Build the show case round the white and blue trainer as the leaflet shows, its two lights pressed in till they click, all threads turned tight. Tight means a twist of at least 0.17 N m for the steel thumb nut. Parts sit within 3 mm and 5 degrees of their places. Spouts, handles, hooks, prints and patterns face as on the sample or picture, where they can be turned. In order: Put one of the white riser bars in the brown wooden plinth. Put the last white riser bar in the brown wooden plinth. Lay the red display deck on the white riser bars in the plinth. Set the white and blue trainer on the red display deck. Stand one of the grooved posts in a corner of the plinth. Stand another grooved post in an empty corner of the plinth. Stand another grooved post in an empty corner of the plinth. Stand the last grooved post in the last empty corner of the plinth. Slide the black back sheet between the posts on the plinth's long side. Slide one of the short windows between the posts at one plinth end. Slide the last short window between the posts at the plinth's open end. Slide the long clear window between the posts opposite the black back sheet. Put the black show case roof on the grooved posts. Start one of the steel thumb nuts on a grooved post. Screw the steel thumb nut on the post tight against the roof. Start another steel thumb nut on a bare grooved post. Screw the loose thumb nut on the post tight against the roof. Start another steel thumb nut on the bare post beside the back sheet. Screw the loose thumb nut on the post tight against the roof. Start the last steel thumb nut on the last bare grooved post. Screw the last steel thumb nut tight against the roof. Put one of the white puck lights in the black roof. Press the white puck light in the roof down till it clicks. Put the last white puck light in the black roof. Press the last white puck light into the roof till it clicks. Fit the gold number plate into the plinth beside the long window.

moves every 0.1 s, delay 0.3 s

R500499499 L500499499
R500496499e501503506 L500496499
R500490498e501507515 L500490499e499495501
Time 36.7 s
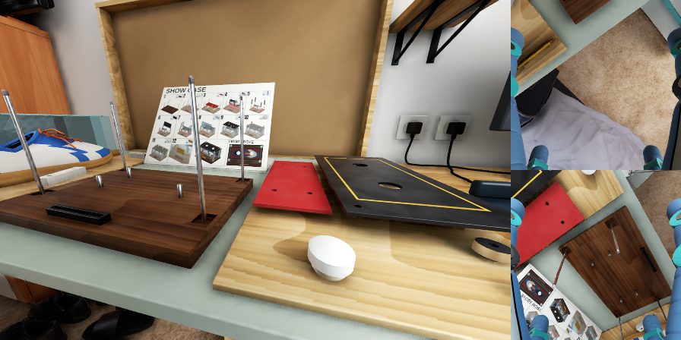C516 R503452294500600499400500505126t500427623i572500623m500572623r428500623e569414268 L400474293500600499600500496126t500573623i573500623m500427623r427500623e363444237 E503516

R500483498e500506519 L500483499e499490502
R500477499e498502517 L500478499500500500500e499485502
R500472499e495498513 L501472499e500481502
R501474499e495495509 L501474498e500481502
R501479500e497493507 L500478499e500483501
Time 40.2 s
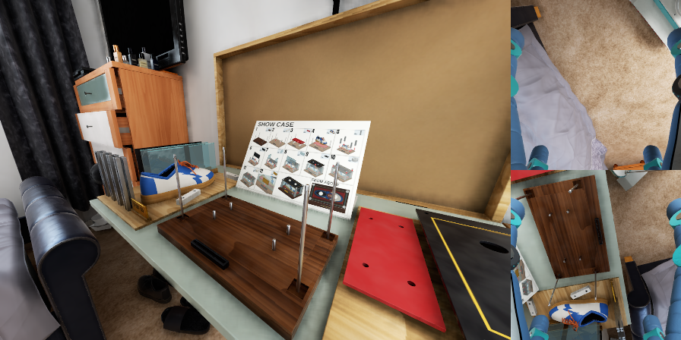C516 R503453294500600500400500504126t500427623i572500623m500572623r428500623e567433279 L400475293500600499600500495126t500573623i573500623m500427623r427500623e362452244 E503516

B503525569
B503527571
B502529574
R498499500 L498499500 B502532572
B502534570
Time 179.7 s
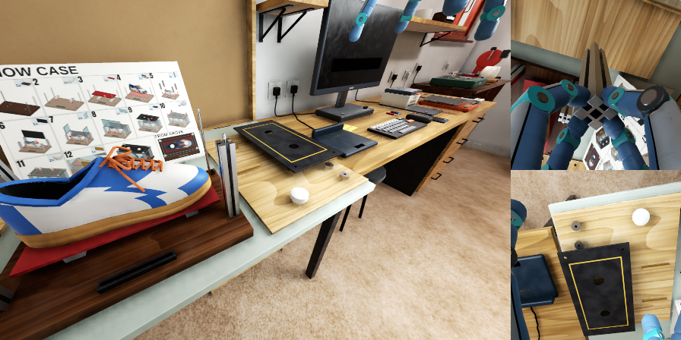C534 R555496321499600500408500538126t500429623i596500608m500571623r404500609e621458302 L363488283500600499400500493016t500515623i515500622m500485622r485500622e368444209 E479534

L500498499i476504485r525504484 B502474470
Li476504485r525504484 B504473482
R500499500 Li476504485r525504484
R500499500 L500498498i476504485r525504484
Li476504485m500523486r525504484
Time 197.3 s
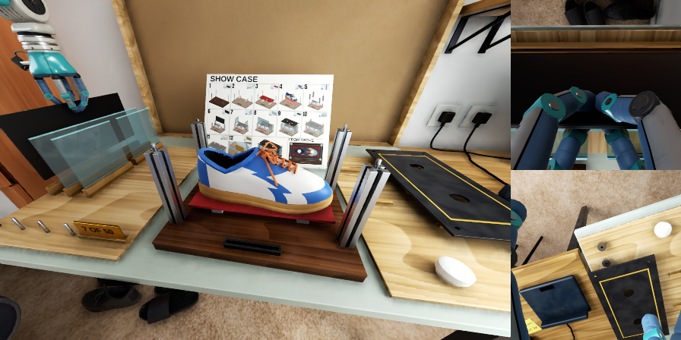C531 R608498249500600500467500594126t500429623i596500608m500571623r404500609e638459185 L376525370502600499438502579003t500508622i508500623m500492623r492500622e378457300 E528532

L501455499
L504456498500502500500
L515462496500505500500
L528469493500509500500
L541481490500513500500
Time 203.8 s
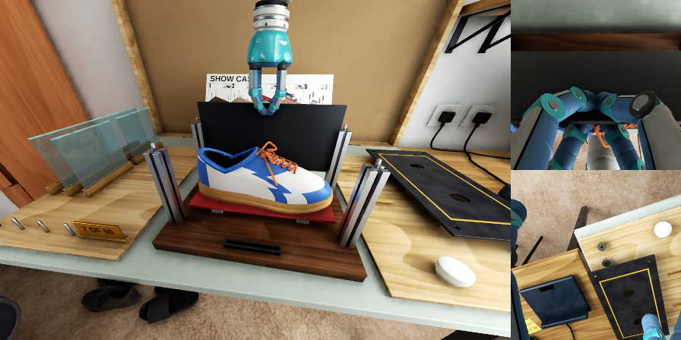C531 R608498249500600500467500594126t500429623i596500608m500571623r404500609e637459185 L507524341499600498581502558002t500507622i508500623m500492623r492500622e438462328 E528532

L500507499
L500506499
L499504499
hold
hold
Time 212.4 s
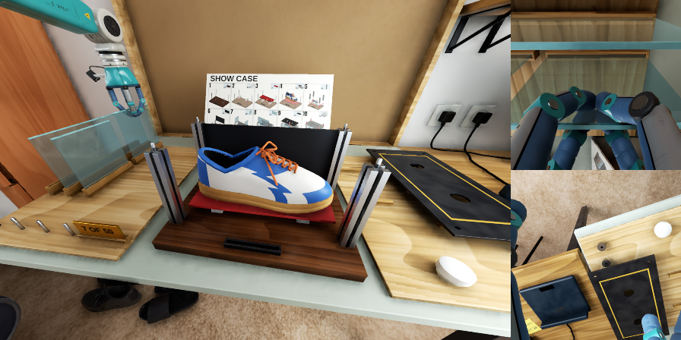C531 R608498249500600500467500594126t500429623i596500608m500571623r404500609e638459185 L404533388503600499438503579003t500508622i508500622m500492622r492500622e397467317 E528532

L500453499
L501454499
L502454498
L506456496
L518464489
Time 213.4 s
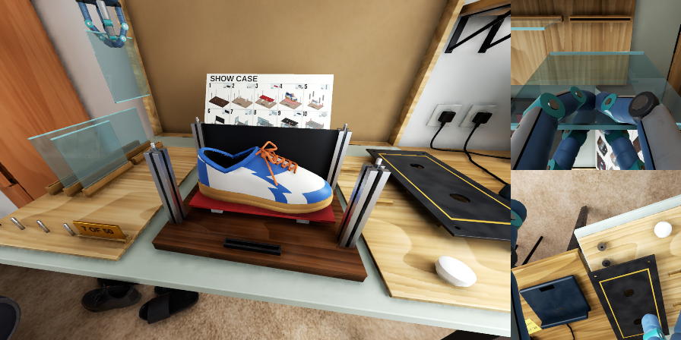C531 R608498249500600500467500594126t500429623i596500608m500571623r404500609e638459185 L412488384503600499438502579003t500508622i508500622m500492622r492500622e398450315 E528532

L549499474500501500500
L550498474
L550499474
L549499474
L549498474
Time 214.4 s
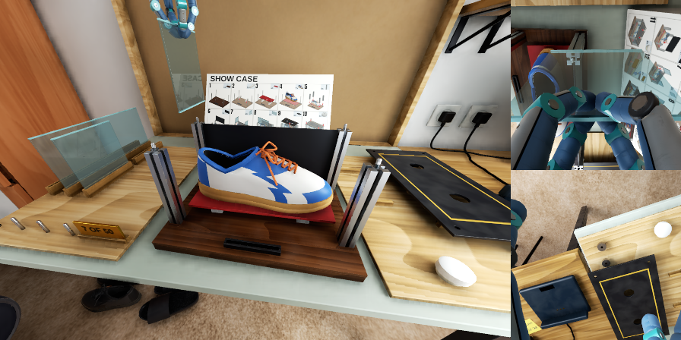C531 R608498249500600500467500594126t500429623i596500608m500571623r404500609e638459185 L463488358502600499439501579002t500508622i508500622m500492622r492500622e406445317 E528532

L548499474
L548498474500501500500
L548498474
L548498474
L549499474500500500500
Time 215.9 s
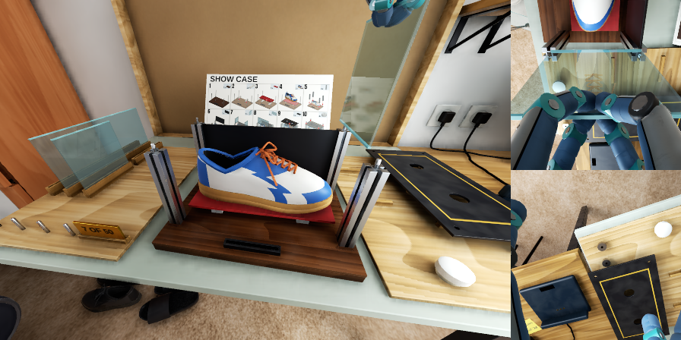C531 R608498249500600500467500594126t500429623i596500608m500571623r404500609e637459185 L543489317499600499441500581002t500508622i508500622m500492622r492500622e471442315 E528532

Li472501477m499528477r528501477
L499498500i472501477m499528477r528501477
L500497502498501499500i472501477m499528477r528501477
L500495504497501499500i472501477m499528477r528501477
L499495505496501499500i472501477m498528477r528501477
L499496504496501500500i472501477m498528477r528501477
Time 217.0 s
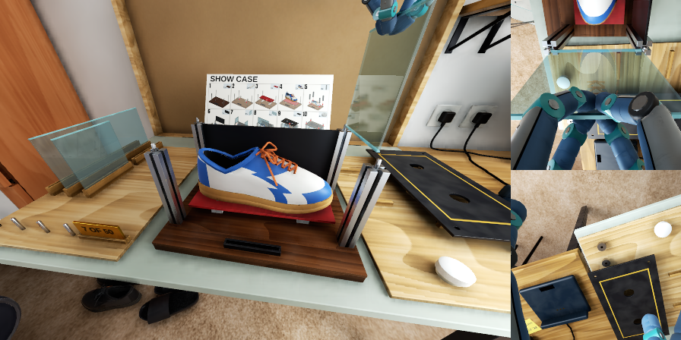C531 R608498249500600500467500594126t500429623i596500608m500571623r404500609e637459185 L545491318501600493443506582002t500508622i508500622m500492622r492500622e473445315 E528532

L500498499i472501477m498528477r528501477
Li472501477m498528477r528501477
L500499498i472501477m498528477r528501477
L500500498t499482487i472501477m498528477r528501477
L500502498t499482487i472501477m498528477r528501477
L500504499t499482487i472501477m498528477r528501477
L500504499t499482487i472501477m498528477r528501477
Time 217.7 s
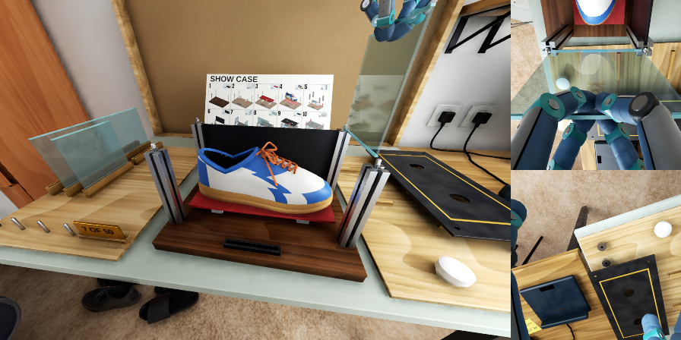C531 R608498249500600500467500594126t500429623i596500608m500571623r404500609e637459185 L545493318501600493443506582002t500508622i508500622m500492622r492500622e473445315 E528532

L500504499t499482487i472501477m498528477r528501477
L500505499i472501477m498528477r528501477
L499505499i472501477m498528477r528501477
Li472501477m498528477r528501477
Li472501477m498528477r528501477
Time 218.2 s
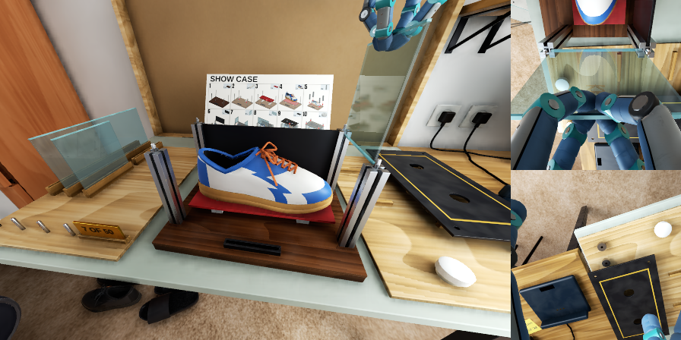C531 R608498249500600500467500594126t500429623i596500608m500571623r404500609e637459185 L545496318501600493443506582002t500508622i508500622m500492622r492500622e473447316 E528532

Li472501477m498528477r528501477
Li472501477m498528477r528501477
L500500499t499482488i472501477m498528477r528501477
L499506497502500499500t499482488i472501477m498528477r528501477
L499513495503499499500t499482488i472501477m498528477r528501477
L499516494503499499500i472501477m498528477r528501477
L499520495503500499500i472501477m498528477r528501477
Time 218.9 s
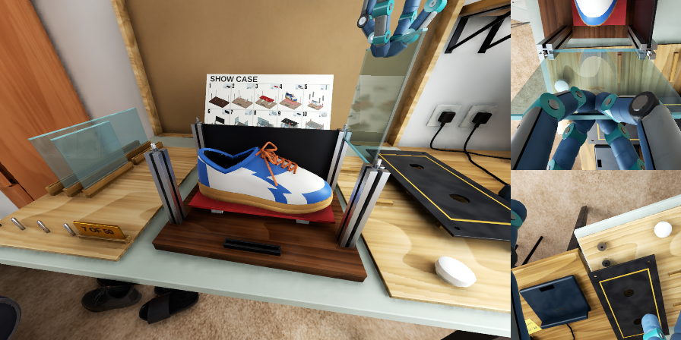C531 R608498249500600500467500594126t500429623i596500608m500571623r404500609e637459185 L545497318501600493443506582002t500508622i508500622m500492622r492500622e473448316 E528532

L499527497i472501477m498528477r528501477
L499533499t499482488i472501477m498528477r528501477
L500536499t499482488i472501477m498528477r528501477
L500537499t499482488i472501477m498528477r528501477
L499533499t499482488i472501477m498528477r528501477
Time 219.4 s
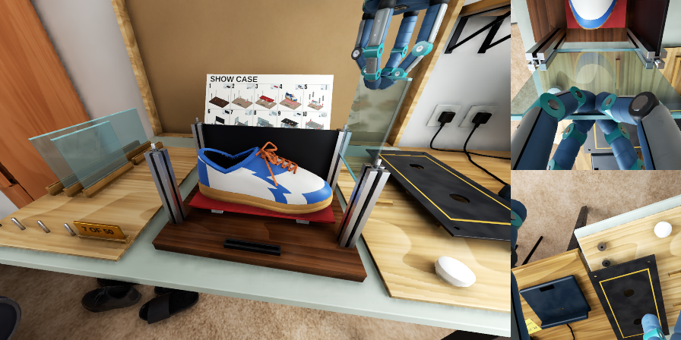C531 R608498249500600500467500594126t500429623i596500608m500571623r404500609e637459185 L545507316502600498442503582002t500508622i508500622m500492622r492500622e471452318 E528532

L499527499t499482488i472501477m498528477r528501477e502512501
L500518500t499482488i472501477m498528477r528501477
L500511500t499482488i472501477m498528477r528501477
L500508499t499482488i472501477m498528477r528501477
L500507499t499482488i472501477m498528477r528501477
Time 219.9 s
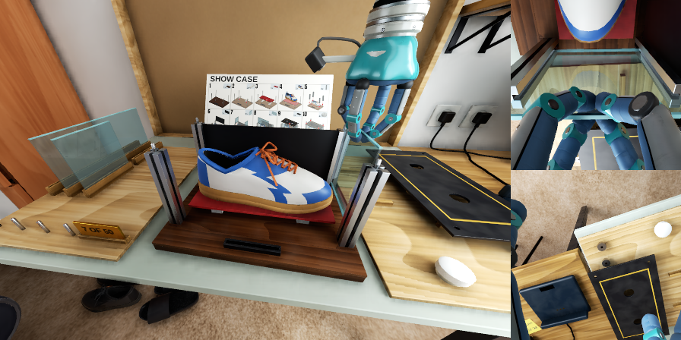C531 R608498249500600500467500594126t500429623i596500608m500571623r404500609e637459185 L544528316502600498442503582002t500508622i508500622m500492622r492500622e472461319 E528532

L499504500t499482488i472501477m498528477r528501477
Lt499482488i472501477m498528477r528501477
Lt499482488i472501477m498528477r528501477
Lt499482488i472501477m498528477r528501477
Lt499486491i478501484m498522484r522501484
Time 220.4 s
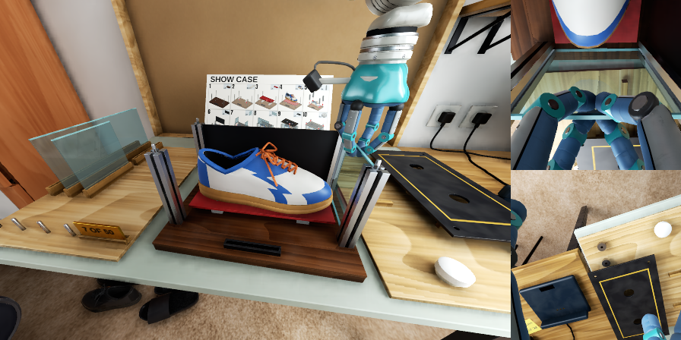C531 R608498249500600500467500594126t500429623i596500608m500571623r404500609e638459185 L545533316502600498442503582002t500508622i508500622m500492622r492500622e473464320 E528532

Lt500495498i492500496m499508496r508500496
Lt500501500i501500500m500499500r499500500
L500500500t500502500i502500500m500498500r498500500
Lt500503500i503500500m500497500r497500500
Lt500504500i504500500m500496500r496500500
hold
Li503500500
hold
Lt500501500m500499500r499500500
Lm500499500r499500500
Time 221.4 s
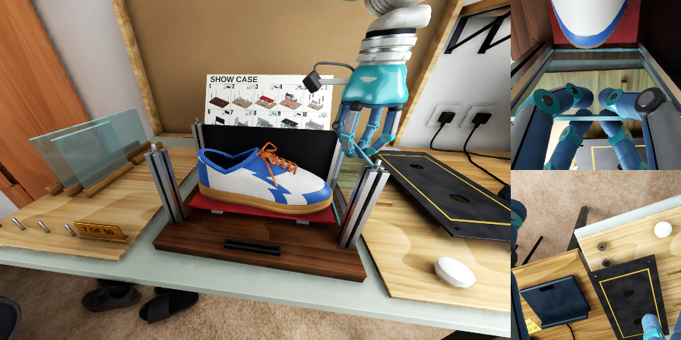C531 R608498249500600500467500594126t500429623i596500608m500571623r404500609e637459185 L545534316502600498442503582013t500513623i513500623m500487623r487500623e473464319 E528532

Lt500501500r499500500
Li501500500
L499497499t500505500i505500500m500495500r495500500
L499488499t500512500i512500500m500488500r488500500
L500478499
L499467499
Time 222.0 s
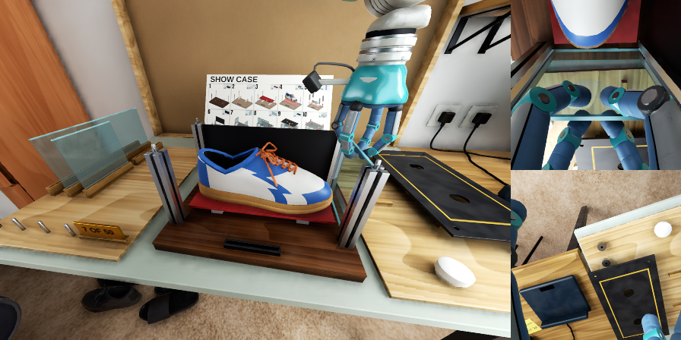C531 R608498249500600500467500594126t500429623i596500608m500571623r404500609e637459185 L545533316502600498442503582016t500514623i515500623m500485623r486500623e473464319 E528532

L496460500
L483463503
L469471506500499500500
L456485509
L448496510
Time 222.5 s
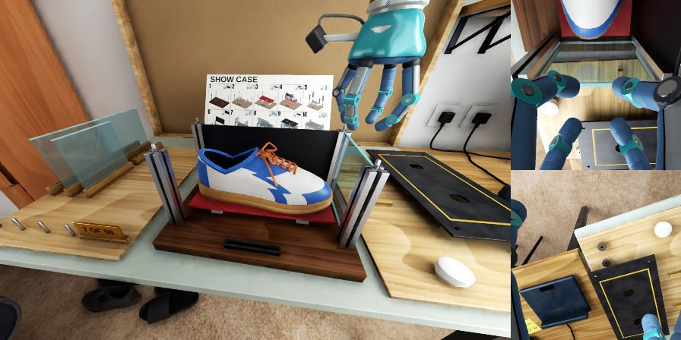C531 R608498249500600500467500594126t500429623i596500608m500571623r404500609e637459185 L543518316502600498442503582038t500526623i526500623m500474623r474500623e471457319 E528532

L446501511
L447500512500499500500
L446500511
L446501511
L446501511
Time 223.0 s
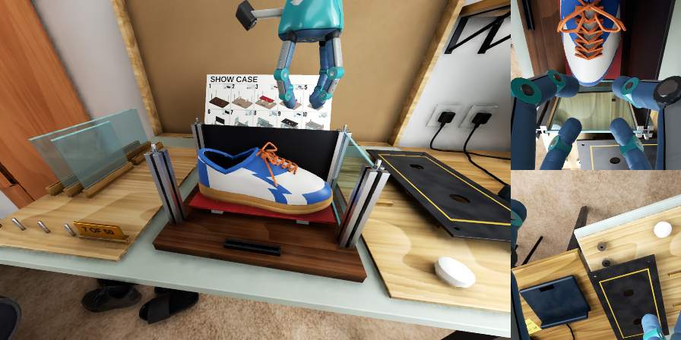C531 R608498249500600500467500594126t500429623i596500608m500571623r404500609e637459185 L517514322503600498441503581039t500526623i526500623m500474623r474500623e447451325 E528532

L446500511500499501500
L446500511
L446501512e452498482
L446501512e453497478
L447500511e455497475
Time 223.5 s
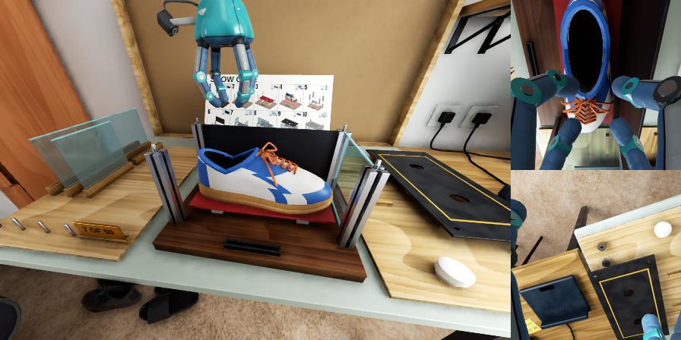C531 R608498249500600500467500594126t500429623i596500608m500571623r404500609e637459185 L487515328503600499440503580039t500526623i526500623m500474623r474500623e417451323 E528532

L446500511500499500500
L446501511
L446501512
L446500512
L446501511501499501500
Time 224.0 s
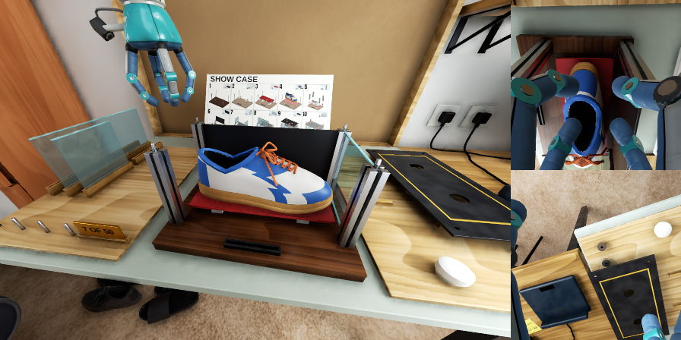C531 R608498249500600500467500594126t500429623i596500608m500571623r404500609e637459185 L457515334503600498439503579039t500526623i526500623m500474623r474500623e392450311 E528532

L446501511
L446500511
L446501511
L446502512
L449505511500499500500
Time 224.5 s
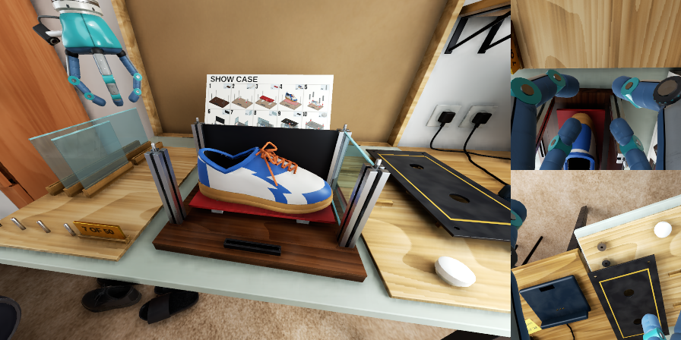C531 R608498249500600500467500594126t500429623i596500608m500571623r404500609e638459185 L428516341503600499439502579039t500526623i526500623m500474623r474500623e376450294 E528532

L457516509
L469527506
L484528503500500501500
L495522501
L499512500
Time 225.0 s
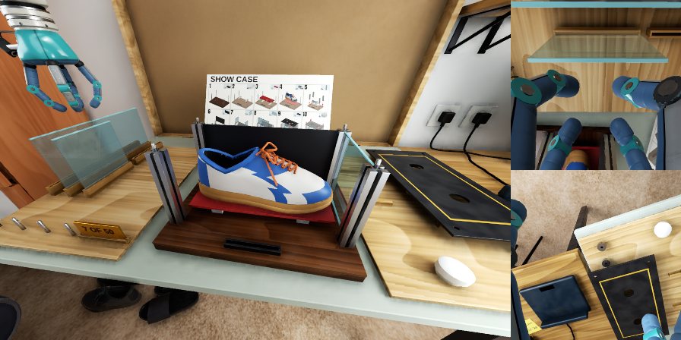C531 R608498249500600500467500594126t500429623i596500608m500571623r404500609e638459185 L401522346503600499438503578039t500526623i526500623m500474623r474500623e370449284 E528532

hold
hold
hold
hold
hold
L501499500
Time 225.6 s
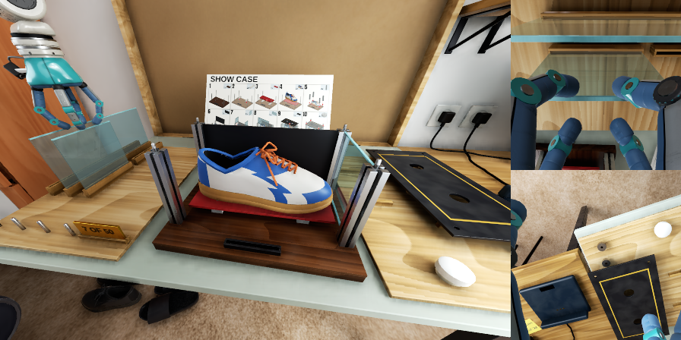C531 R608498249500600500467500594126t500429623i596500608m500571623r404500609e638459185 L399530347503600499438503578039t500526623i526500623m500474623r474500623e371450286 E528532

hold
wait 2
L499507499t500497500i497500500m500503500r503500500
L499515499t500496500i496500500m500504500r504500500
L499517499m500504500
L499515499t500496500i496500500m500504500r504500500
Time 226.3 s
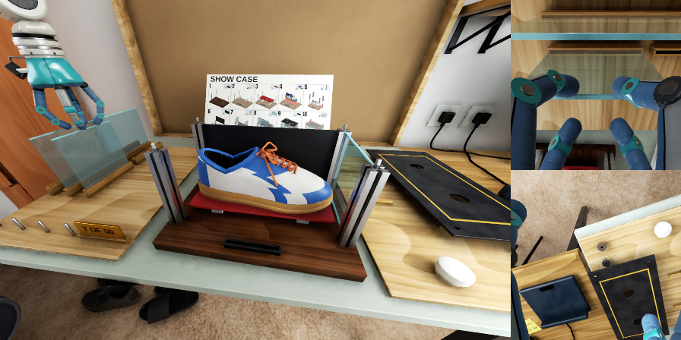C531 R608498249500600500467500594126t500429623i596500608m500571623r404500609e638459185 L399531347503600499438502578039t500526623i526500623m500474623r474500623e371450286 E528532

L499508499i496500500m500504500r504500500
Lt500496498i493500497m500508497r507500497
Lt500499500i498500500m500502500r502500500
Lt500496499i493500498m500507498r507500498
Lt500500502i501500502m500500502r499500502
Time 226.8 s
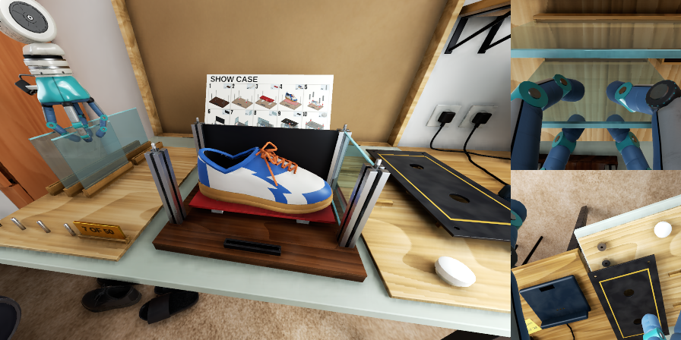C531 R608498249500600500467500594126t500429623i596500608m500571623r404500609e638459185 L399538347503600499438503578027t500520623i520500623m500480623r480500623e372452289 E528532

Lt500498501i498500501m500502501r502500501
Lt500497501i498500501m500502501r502500501
Lt500495500i496500500m500504500r504500500
Lt500495500i496500500m500504500r504500500
Lt500495500i496500500m500505500r504500500
Lt500495500i496500500m500505500r504500500
Lt500495500i496500500m500505500r504500500
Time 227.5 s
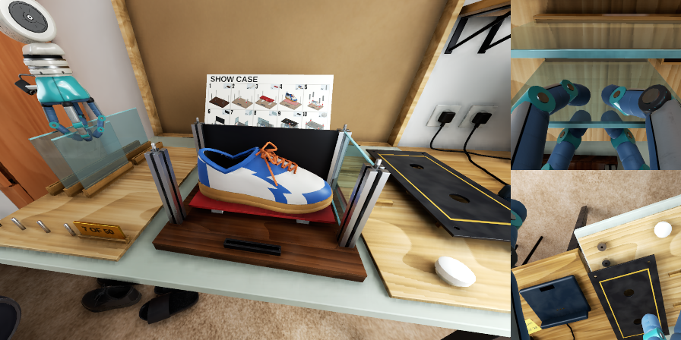C531 R608498249500600500467500594126t500429623i596500608m500571623r404500609e638459185 L399538347503600499438503578016t500515623i515500623m500486623r485500623e372452289 E528532

Lt500500499i495500500m500500499r505500500
Lt500496497i495500497m500507496r505500497
Lt500487492i484500489m500519488r517500489
Lt500480487i474500480m500528480r526500480
Lt500479486i472500478m500529477r528500478
Li473500479
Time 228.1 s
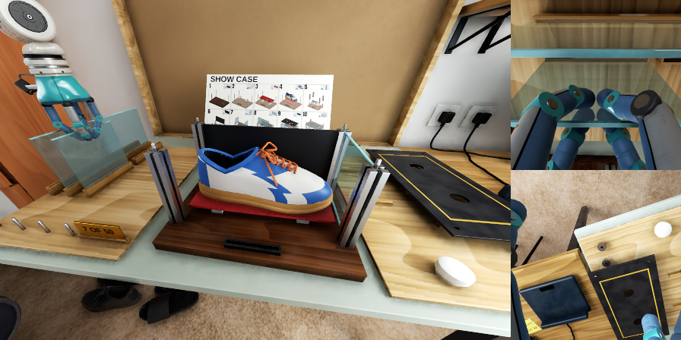C531 R608498249500600500467500594126t500429623i596500608m500571623r404500609e638459185 L399538347503600499438503578008t500510623i510500624m500489623r490500624e372452289 E528532

hold
hold
L500488499
L500475499
L500464499
L500458499
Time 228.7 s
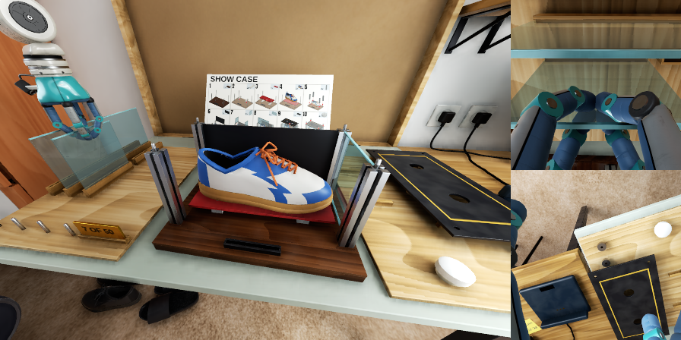C531 R608498249500600500467500594126t500429623i596500608m500571623r404500609e638459185 L399538347503600499438503578003t500508622i508500622m500492622r492500622e372452289 E528532

L500455499
L500455500
L500455500
L500455499e498500495
L501455499
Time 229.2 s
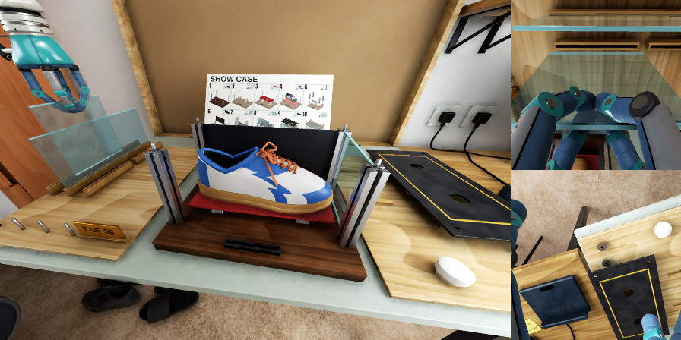C531 R608498249500600500467500594126t500429623i596500608m500571623r404500609e638459185 L399520347502600499438502578003t500508622i508500622m500492622r492500622e370448283 E528532

L504457498
L516463494
L529470491
L541482488500501500500
L548493486500501501500
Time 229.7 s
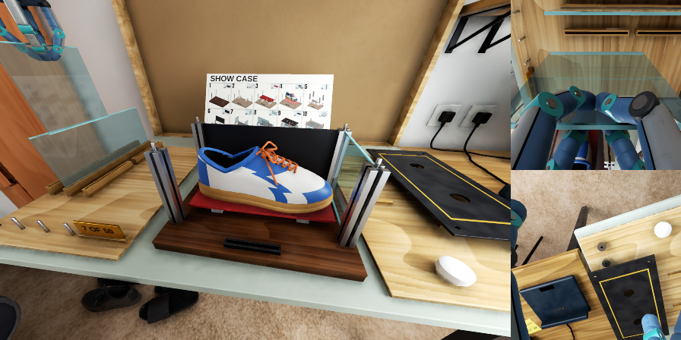C531 R608497249500600500467500594126t500429623i596500608m500571623r404500609e638459185 L400495346502600499438502578003t500508622i508500622m500492622r492500622e369447281 E528532

L552499484500501501500
L552499484
L551499485500501500500e517496523
L552499485
L552499484500501500500
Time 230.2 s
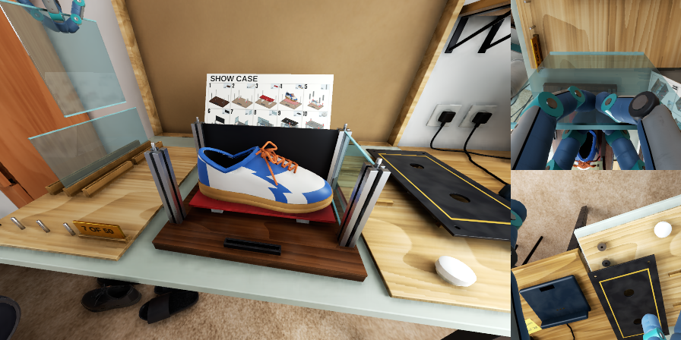C531 R608497249500600500467500594126t500429623i596500608m500571623r404500609e638459185 L422488340501600499439501579003t500508622i508500622m500492622r492500622e373446288 E528532

L551500484
L549499485500501500500
L545500486
L530506490
L515510495500500500500
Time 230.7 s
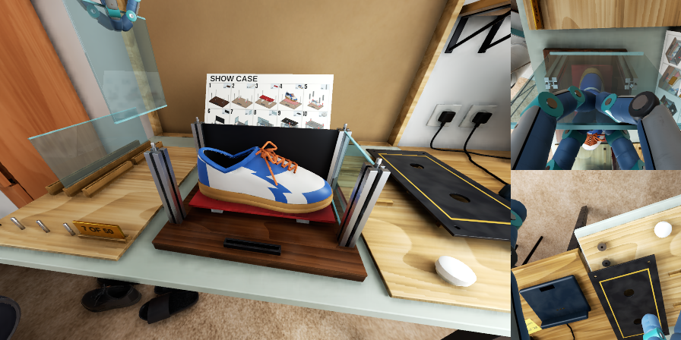C531 R608497249500600500467500594126t500429623i596500608m500571623r404500609e637459185 L450488332500600499440500580002t500508622i508500622m500492622r492500622e385444302 E528532

L504508498
L500502499
hold
L500498499
hold
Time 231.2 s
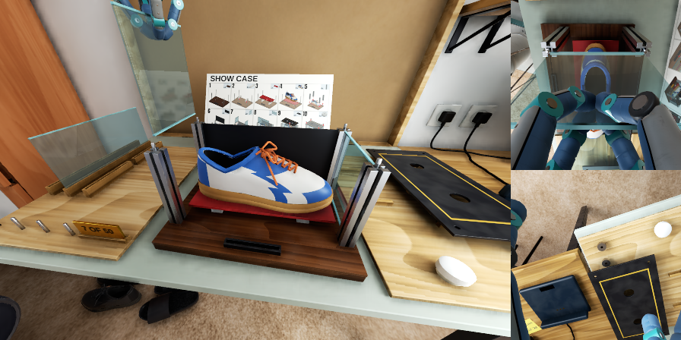C531 R608497249500600500467500594126t500429623i596500608m500571623r404500609e638459185 L465492328499600499441500580002t500508622i508500622m500492622r492500622e395444311 E528532

L499499497501500499500
L498501495503500499500
L498502495503500498500
L498503496502500498500
L498504498
L499505499501500500500
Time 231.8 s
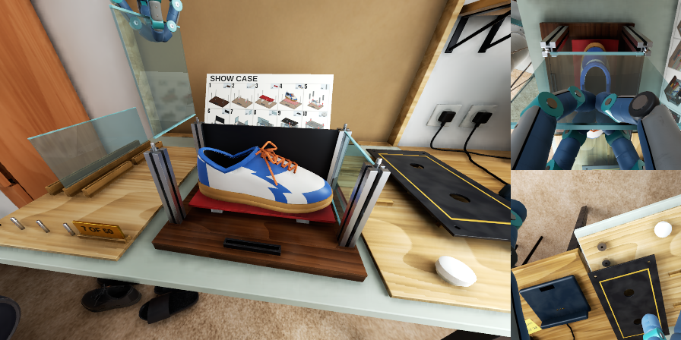C531 R608497249500600500467500594126t500429623i596500608m500571623r404500609e637459185 L464492327500600502441499580002t500508622i508500622m500492622r492500622e394444310 E528532

hold
hold
hold
L500500499
L500502499
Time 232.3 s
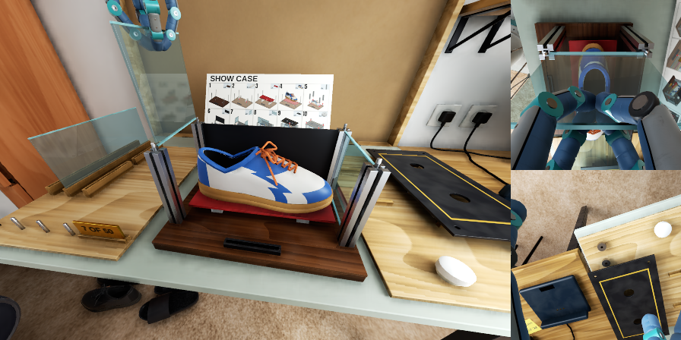C531 R608497249500600500467500594126t500429623i596500608m500571623r404500609e637459185 L464495326502600504441498580002t500508622i508500622m500492622r492500622e393445309 E528532

L500503499
L500503499
L500503499
L499504500
L499505500
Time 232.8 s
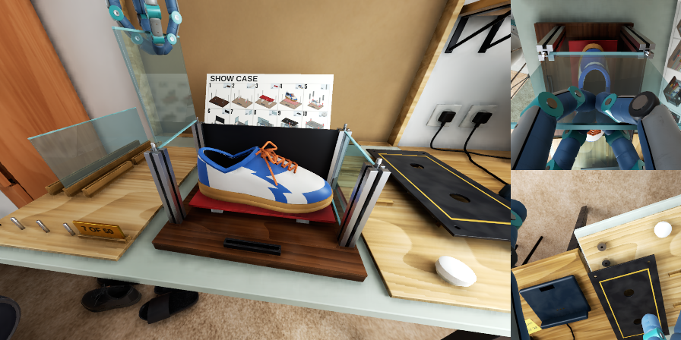C531 R608497249500600500467500594126t500429623i596500608m500571623r404500609e638459185 L464496326502600504440498580002t500508622i508500622m500492622r492500622e393445309 E528532

L499504499
L500501499
L500499499
hold
hold
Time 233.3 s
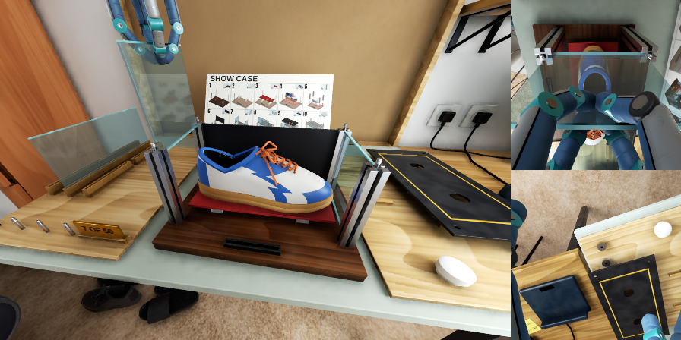C531 R608497249500600500467500594126t500429623i596500608m500571623r404500609e638459185 L464499326502600504441498580002t500508622i508500622m500492622r492500622e392446309 E528532

L500506502498500500500
L501513504497500500500
L501518504497500501500
L500521503497500501500
L500527501
L500533500
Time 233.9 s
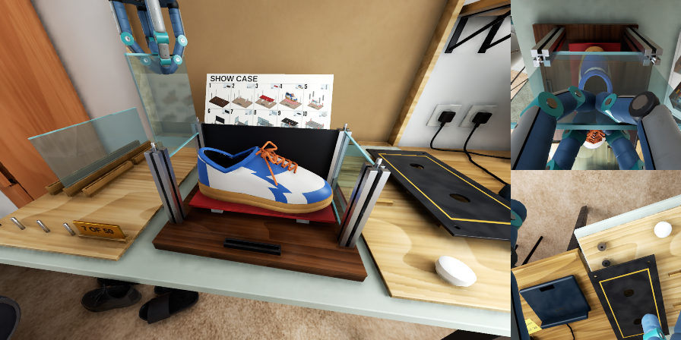C531 R608497249500600500467500594126t500429623i596500608m500571623r404500609e638459185 L464503327502600501440500580002t500508622i508500622m500492622r492500622e393447310 E528532

L500537500e502510505
L499537499
L499532499m500528479r528500478
L500527499
L500519500
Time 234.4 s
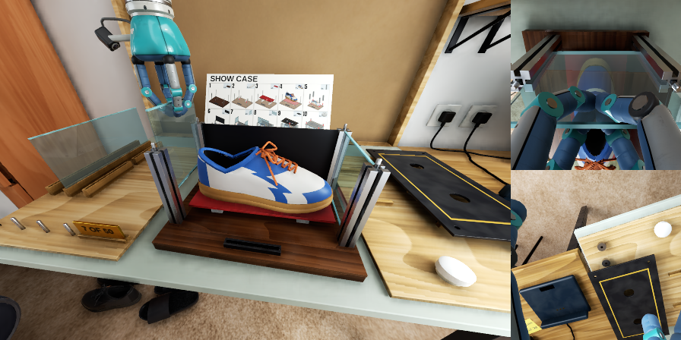C531 R608498249500600500467500594126t500429623i596500608m500571623r404500609e637459185 L464522328501600498440502580002t500507622i508500622m500492622r492500622e395453314 E528532

L500512500
L499508500
L499507500
hold
L499506499m500529477r527500479
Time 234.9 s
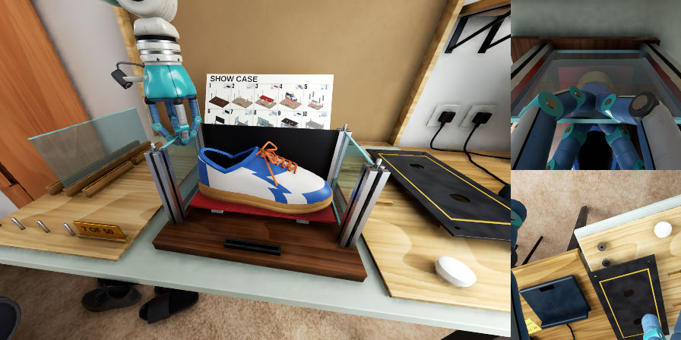C531 R608498249500600500467500594126t500429623i596500608m500571623r404500609e637459185 L465534328501600498441502580002t500507622i508500622m500492622r492500622e396459316 E528532

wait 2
Lt500485490i479500485m500523484r521500485
Lt500495497i492500496m500508496r508500496
Lt500501500i501500500m500499500r499500500
Lt500502500i502500500m500498500r498500500
Lt500503500i504500500m500497500r497500500
Lt500504500i504500500m500496500r496500500
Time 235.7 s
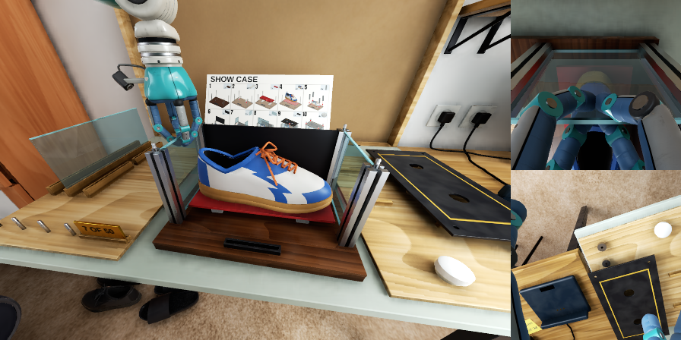C531 R608498249500600500467500594126t500429623i596500608m500571623r404500609e638459185 L465534328501600499441502580003t500508622i509500622m500491622r491500622e396459316 E528532

Li503500500
Lt500502500
Lm500498500
Lt500502501i501500501r499500501
Li502500501m500498501r498500501
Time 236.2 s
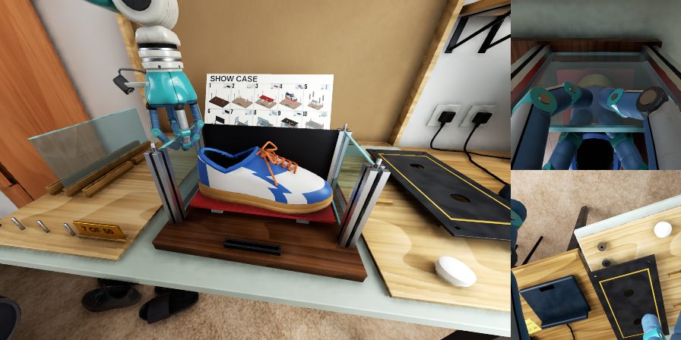C531 R608498249500600500467500594126t500429623i596500608m500571623r404500609e637459185 L464536328501600498440502580012t500513622i513500622m500487622r487500622e396460316 E528532

Lt500502501
Li501500501
hold
L500494500t500508500i508500500m500492500r492500500
L500485500t500511500i511500500m500489500r488500500
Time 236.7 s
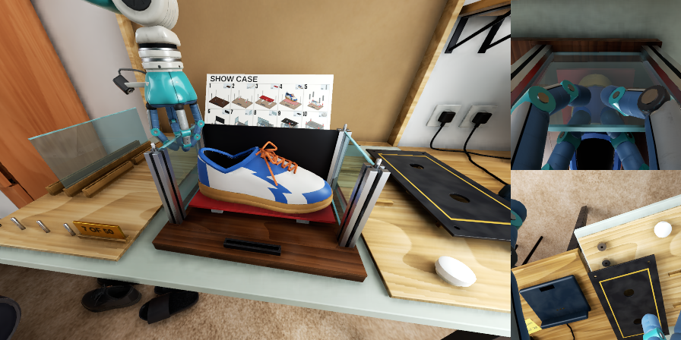C531 R608498249500600500467500594126t500429623i596500608m500571623r404500609e637459185 L464536328501600498440502580017t500515623i515500622m500485623r485500623e396460316 E528532

L499474499m500490500
L499463499t500505500
L495459502
L485461507
L473471514
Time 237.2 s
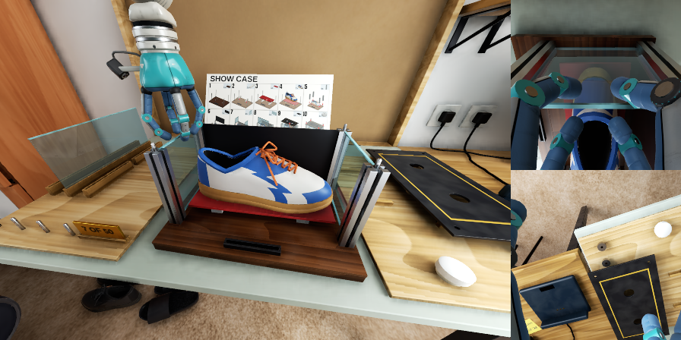C531 R608498249500600500467500594126t500429623i596500608m500571623r404500609e637459185 L464528328501600499440502580037t500525623i525500623m500475623r475500623e395457315 E528532

L461486521
L452497525500499500500
L450502526
L451502526
L452502526
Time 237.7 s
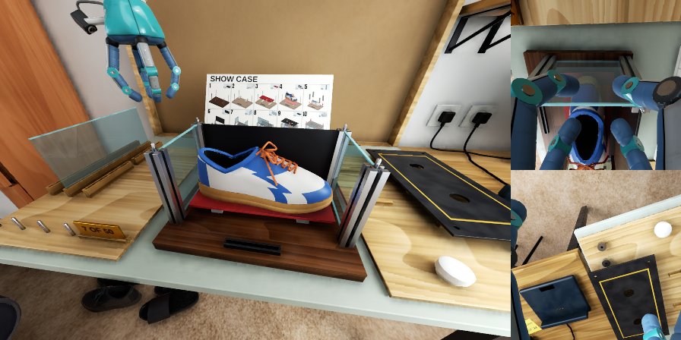C531 R608498249500600500467500594126t500429623i596500608m500571623r404500609e637459185 L451513335501600498440502580040t500527623i526500623m500473623r473500623e387451307 E528532

L451502526501499500500
L451502526
L451502526
L452502525500500500500
L452503525500499500500
